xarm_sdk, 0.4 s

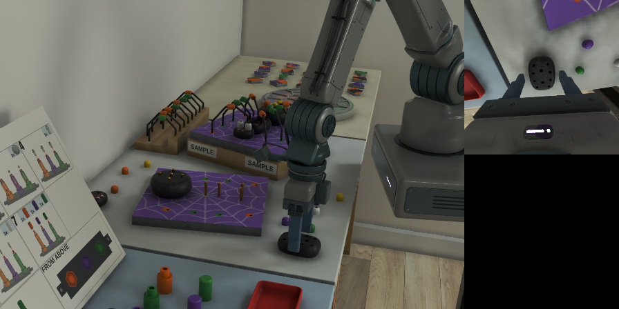R 366 339 833, 0 0 -100, -31 -95 0, 72. Base. Camera 465 1450 1419, 3 -93 -36, -100 -5 5
arm.set_servo_cartesian([366.0, 339.1, 832.7, -179.9, 0.3, -18.0])
arm.set_gripper_position(556)
base.move(0.0, 0.0, 0.0)

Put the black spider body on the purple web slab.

arm.set_servo_cartesian([365.1, 338.2, 816.2, -179.8, 0.3, -17.9])
